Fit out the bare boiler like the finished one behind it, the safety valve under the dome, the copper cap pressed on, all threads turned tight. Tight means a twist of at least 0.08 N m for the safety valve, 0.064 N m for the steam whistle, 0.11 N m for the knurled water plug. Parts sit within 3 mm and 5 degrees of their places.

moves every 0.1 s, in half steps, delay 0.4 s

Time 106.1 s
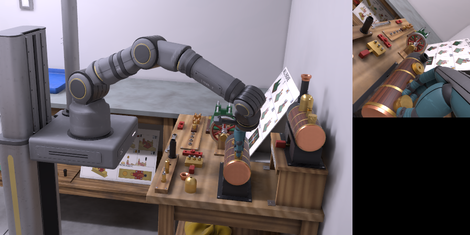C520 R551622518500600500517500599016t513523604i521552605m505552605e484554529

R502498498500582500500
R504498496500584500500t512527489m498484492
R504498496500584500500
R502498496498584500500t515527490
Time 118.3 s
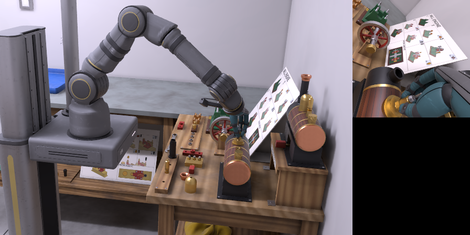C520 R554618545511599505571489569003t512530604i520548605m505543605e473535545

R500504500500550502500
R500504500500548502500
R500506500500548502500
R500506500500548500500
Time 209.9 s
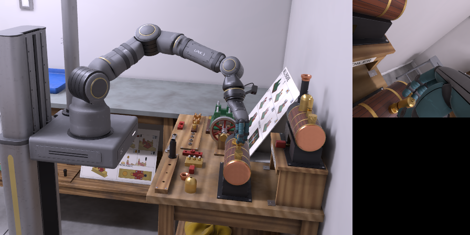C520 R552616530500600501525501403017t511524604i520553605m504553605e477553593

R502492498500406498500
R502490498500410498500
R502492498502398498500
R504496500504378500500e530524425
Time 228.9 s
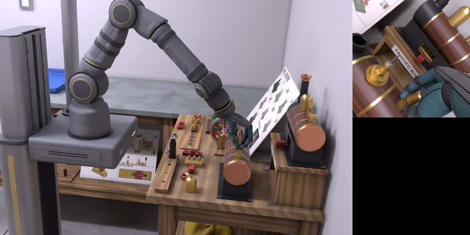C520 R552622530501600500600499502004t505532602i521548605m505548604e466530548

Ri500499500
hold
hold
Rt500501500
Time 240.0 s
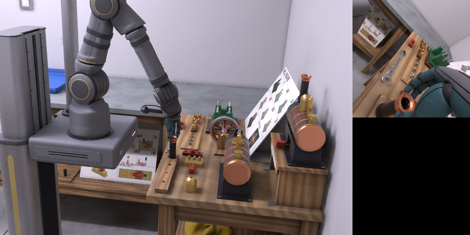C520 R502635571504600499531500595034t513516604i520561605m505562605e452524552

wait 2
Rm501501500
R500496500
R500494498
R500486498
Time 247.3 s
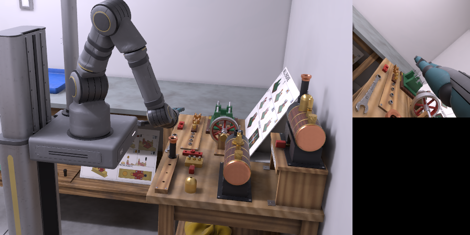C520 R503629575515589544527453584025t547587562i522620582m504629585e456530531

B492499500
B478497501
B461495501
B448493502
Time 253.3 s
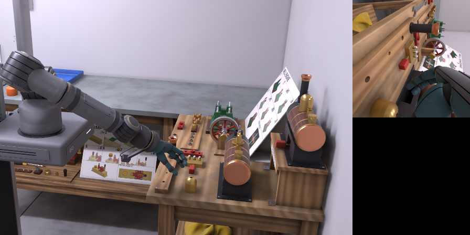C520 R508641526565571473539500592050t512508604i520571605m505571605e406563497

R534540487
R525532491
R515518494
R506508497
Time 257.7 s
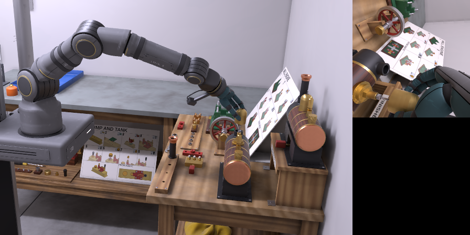C520 R554604547561575475539500592031t513517604i520560605m505560605e441547533

R498498498
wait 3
R500514498496500498500
R500528498494500497500
R500546498494500497500t499510498i500495499
R500552498
R498552500
R500546498
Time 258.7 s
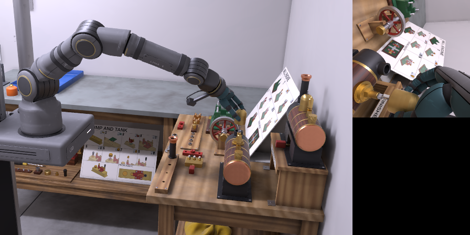C520 R554605546562574474538500592031t513517604i520560605m505560605e441547533

R500536500
R500528500
R498522500
R498520500
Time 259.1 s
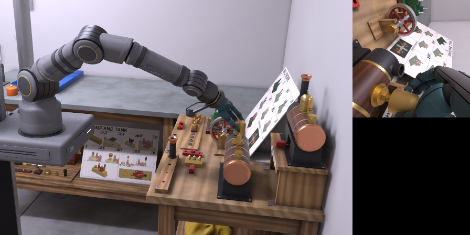C520 R554614546562573473538502592031t512517604i520560605m505560605e443550531

Rt501510499i499495499m500495498
R500506498
hold
hold
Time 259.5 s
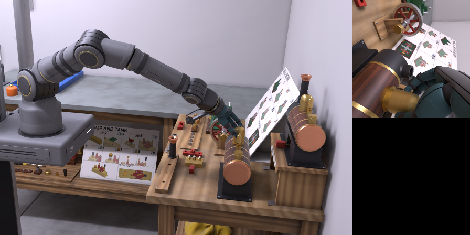C520 R554619546562573473538502592031t512517604i520560605m505560605e444553530

Rt501508498i499496499m500497499
Rt500503500i500499500m500499500
Rt500499500i500501500m500501500
Rt500499500i500501500m500501500
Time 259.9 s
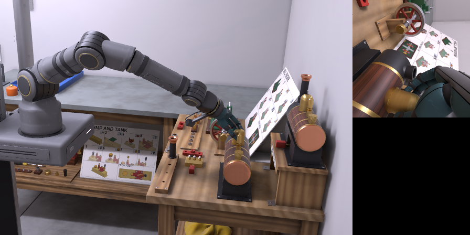C520 R554620546562573473538502592031t513516605i520560605m505559605e444554529

Rt500498500i500502500m500502500
Rt500498500i500503500m500502500
Rt500495500i500506500m500506500
Rt500496500
Rt500498500
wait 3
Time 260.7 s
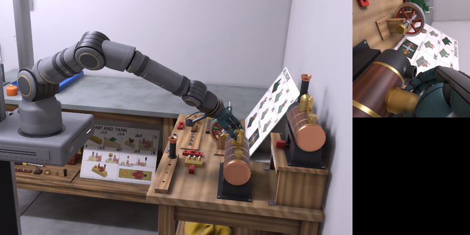C520 R554621546562573473539502592039t513513605i520564605m505564605e444554529

R487484505
R477468510
R466454513
R462452516
R447458523
R430468533
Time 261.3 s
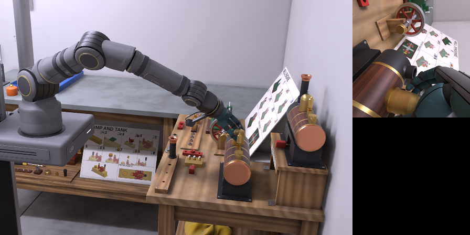C520 R553620546562573473538502592044t512511605i520568605m506567605e444554529

R403494546
R383520556502500500500
R371544563
R369554562
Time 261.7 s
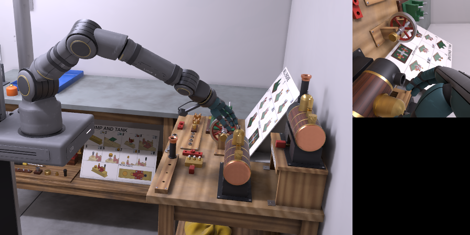C520 R547612549562573472539502592044t512511605i520568605m505567605e437545530

R371562563
R373566561502500500500e473526447
R383568556
R396562549
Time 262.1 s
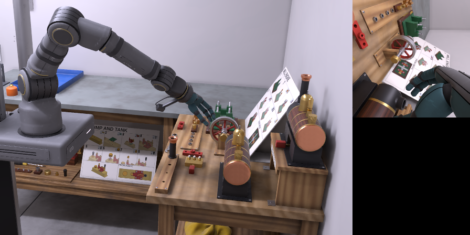C520 R528614559563573473539501592044t512511605i520568605m505567605e426538526

R422550538
R442536530
R470522515
R487510507
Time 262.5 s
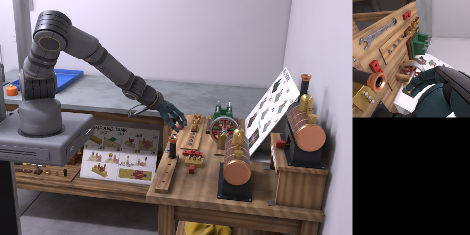C520 R505625570563573473539500592044t512511605i520568605m505567605e420541517

hold
hold
hold
hold
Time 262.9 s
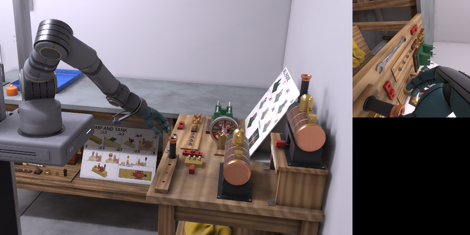C520 R493633576563573473539500592044t512511605i520568605m505567605e422545514

hold
R502500498
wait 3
R515516494t500501500i500499500e514526485
R528534487e526544479
R538548484502500500500e535556478
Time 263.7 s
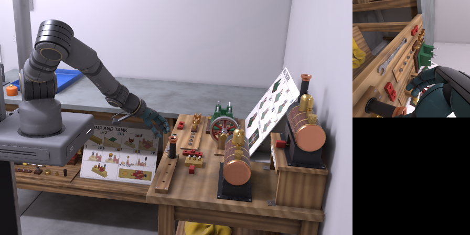C520 R493633576563573473539500592044t512511605i520568605m505567605e422546514

R538550484e532552483
R532542487e525544489
R523532488e519534492
R515518492
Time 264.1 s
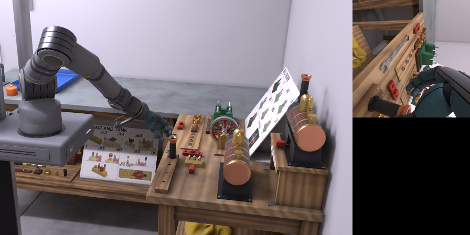C520 R496637574563573473539500592043t513511605i520567605m505567605e424549512

R506508497
hold
hold
hold
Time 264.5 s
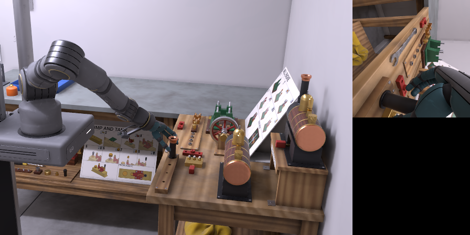C520 R501644572563573474539500592043t513512605i520567605m505567605e429557510

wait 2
Rt500505500i500495500m500495500
hold
Rt500505500i500495500m500495500
Rt500505500i500495500m500495500
Rt500505500i500495500m500495500
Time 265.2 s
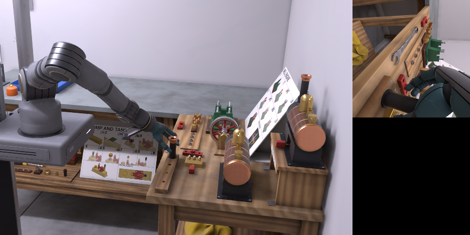C520 R502645572563573474539500592043t513512605i520567605m505567605e430559509

Rt500505500i500495500m500495500
Rt500505500i500495500m500495500
Rt500505500i500495500m500495500
Rt500501500i500494500m500495500
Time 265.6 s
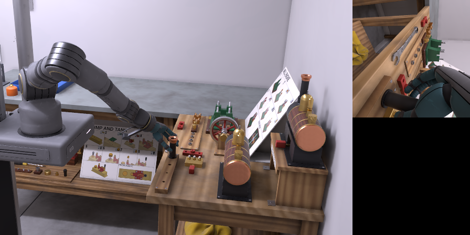C520 R502645572563573474539500592030t513518605i520560605m505560605e430558509

Ri500499500m500495500
Rt500506498i500498499m500499499
Rt501511497i499497498m500499498
Rt501513496i499495498m500498498
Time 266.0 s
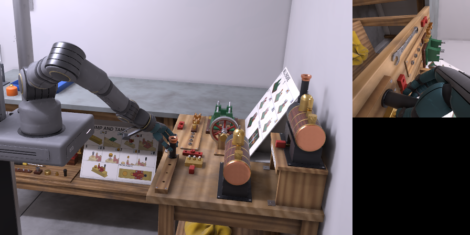C520 R502645572563573474539500592020t513522605i520554606m505554605e430558509

Rt501511498m500496499
Rt501510498
hold
hold
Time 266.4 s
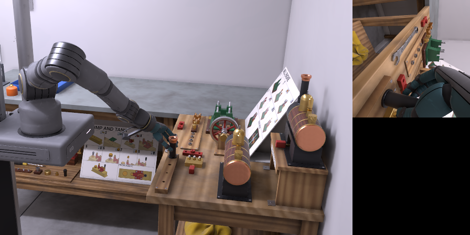C520 R502645572563573474539500592018t513524604i520554605m506554605e430559509

R500480500
R504458498
R525436495500500502500
R551426489
R588420481501500506500
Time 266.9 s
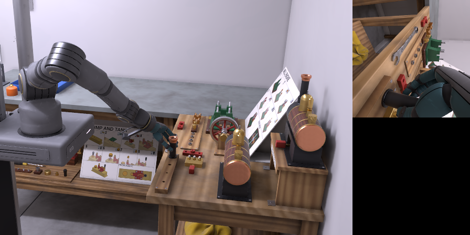C520 R502645572563573474539500592017t513524605i520554605m506554605e430559509

R615418478503500508500
R634414474505500509500
R637410474505500507500
R637408474505500507500
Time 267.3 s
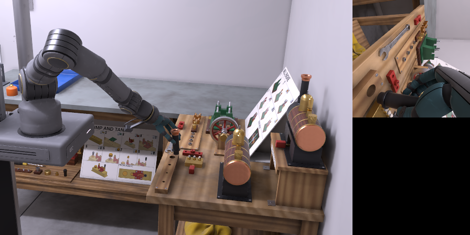C520 R505636571562574474539500592017t513524605i520554605m506554605e427549514

R636408474503500506500
R627414475503500506500
R613426478501500506500m499495498
R582458483
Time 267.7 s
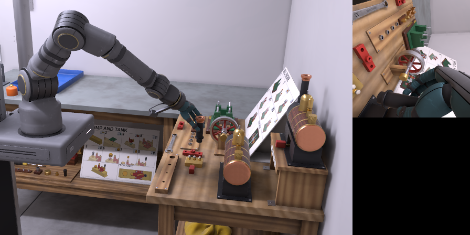C520 R527621567558578476539500592017t513524605i520554605m506554605e431540529

R551490489500500502500
R523506492
hold
hold
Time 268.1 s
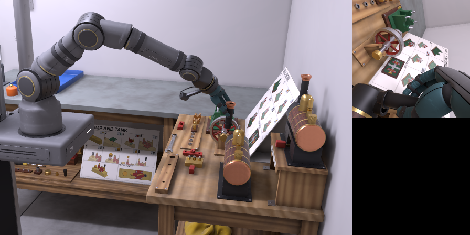C520 R550606563554581478539499592017t513524605i520554605m506554605e442544542

hold
hold
hold
hold
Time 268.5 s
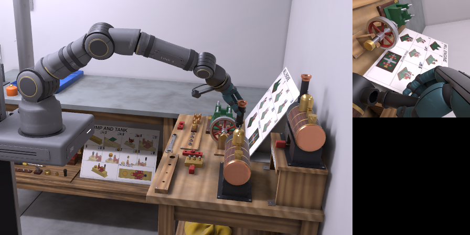C520 R556606561553582478538500592017t513524605i520554605m505554605e447550544

R498498500
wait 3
R498510498498500498500
R498522498497500494500
R496528498
R498526498e502502500
R498524498t499509498m500495498
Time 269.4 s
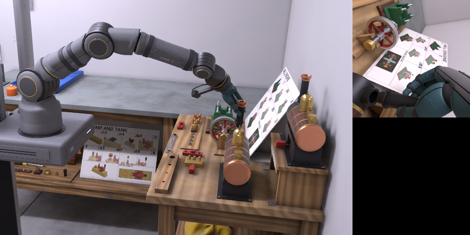C520 R556606562553582478539500592017t513524605i520554605m505554605e447550544

R500522500
hold
R498506498
hold
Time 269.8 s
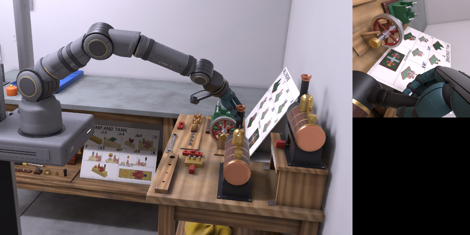C520 R556610561556580477539500592017t513524605i520554605m505554605e447550543

hold
hold
Rt501507498i499496499m500497498
Rt500503500i500499500m500499500
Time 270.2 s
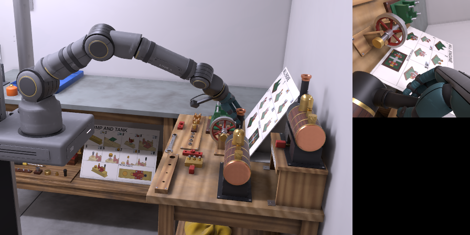C520 R556613561556580477538500592017t512524605i520554605m505553605e447551543

Rt500499500i500501500m500501500
Rt500499500i500501500m500501500
Rt500498500i500502500m500502500
R500500500t500498500i500502500m500502500
Rt500494500i500506500m500505500
Rt500493500i500507500m500507500
Rm500506500
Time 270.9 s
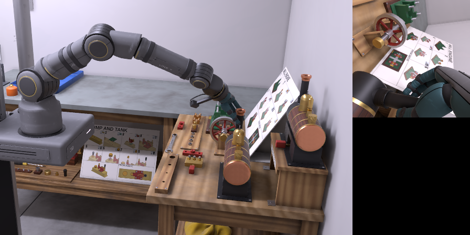C520 R556613561556580477539500592021t512522605i520555605m505555605e447550543

hold
hold
hold
hold
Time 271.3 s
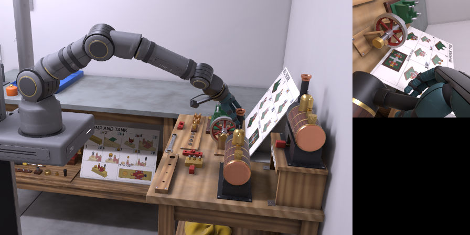C520 R556613561556580477539500592032t512516605i520562605m505561605e447551543

Rt501500499
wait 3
R490482503t500497500i500503500m500503500
R479462508t500492500i500509500m500509500
R469446511t500487500i500514500m500514500
R464448512502504504500t500484500i500515500m500516500
R455474507512524519500
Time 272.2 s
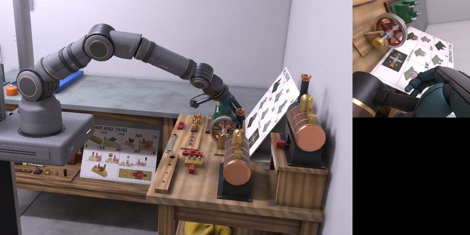C520 R556613561556580477538500592036t513515604i520563605m505563605e447551543

R448504500526546537500t500494500m500505500
R445540490541564551500
R448564482548572555500
R448580476557574554500i500501500
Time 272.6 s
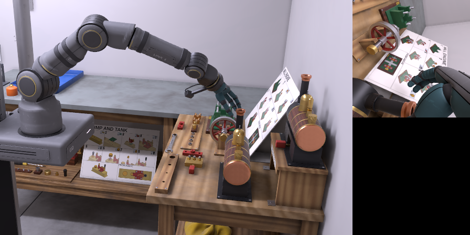C520 R550605563554581476540500592067t513500604i520579606m505579606e443544544

R448584474563576549500
R447586472570576540500
R445586472573576532500
R443588472574576524500
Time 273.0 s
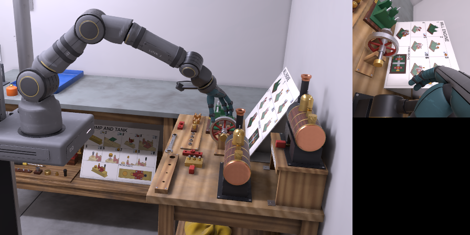C520 R540613562520597484572497570073t513496604i520582605m505582605e440540549

R441586472575574518500
R446578474565566511500e473544376
R456560479554552506500e465556376
R473534489534532502500e473546415
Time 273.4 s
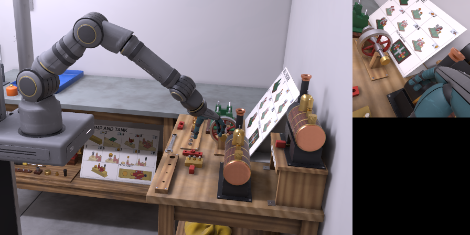C520 R530628559498597524596496527073t513497604i520582605m505582605e441542543

R488514495e483526456
hold
hold
hold
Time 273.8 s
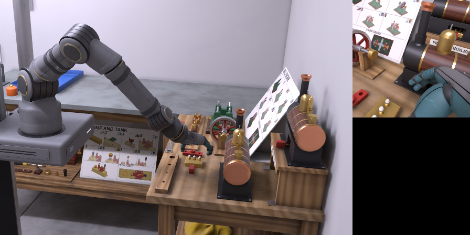C520 R521641556507581558599499488073t513497604i520582605m505582605e436549523

R503518510
R504538523e516536486
R505556533e528540499
R505556533e536530518
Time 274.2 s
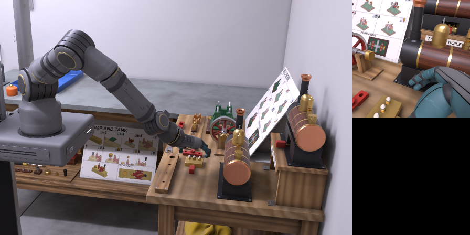C520 R520642556510579561599500484073t513497604i520582605m505582605e434552518

R505548527e535520526
R504534521e528514523
R503520510e517508514
Re507504507
